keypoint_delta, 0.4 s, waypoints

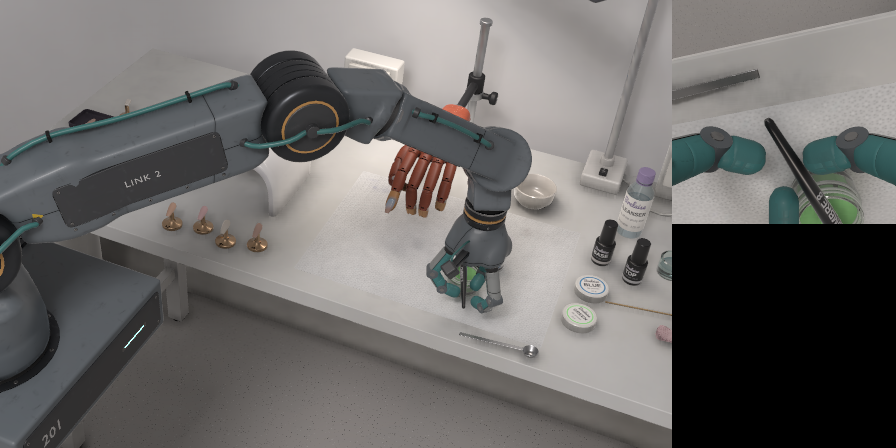R 250 936 1016, 0 100 0, -43 0 90, 25, tips 0 -21 133, 18 10 133, -18 10 132. Camera 968, 3 62 78, 100 -5 0

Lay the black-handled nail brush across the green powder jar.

R500454491501500496497500504t500500500i500500500m500500500
